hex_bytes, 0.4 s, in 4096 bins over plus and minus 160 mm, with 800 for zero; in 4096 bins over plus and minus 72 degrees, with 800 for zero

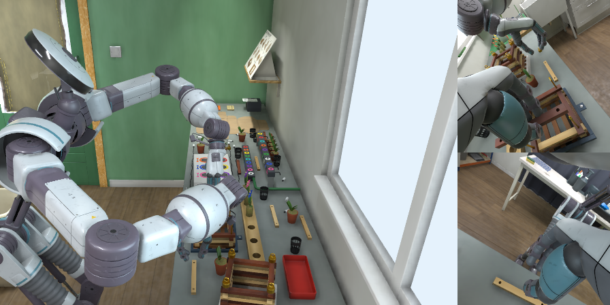R -88 843 1016, 0 100 0, -100 0 -5, 27, tips 21 34 153, 34 82 155, 9 81 154. L -36 797 1340, 1 100 0, -10 0 99, 10, tips 21 -41 153, 34 -71 155, 8 -72 154. Base. Camera 976, 1 42 91, 100 -3 0

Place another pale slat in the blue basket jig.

800800800800800800C518008008008008008008008008008448078177FB802835FFF800800800800800800800800800800800800
